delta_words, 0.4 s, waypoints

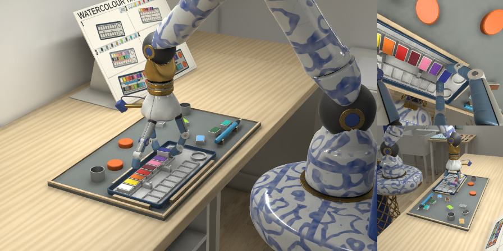R -62 675 1308, 1 100 0, 48 0 88, 92, tips 0 -112 126, 22 11 146, -22 12 146. Base. Camera 716, 0 42 91, 100 0 0

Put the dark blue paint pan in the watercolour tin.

R down 7 tipaway 0 close 15t500500500i493499498m507499498 B501500500
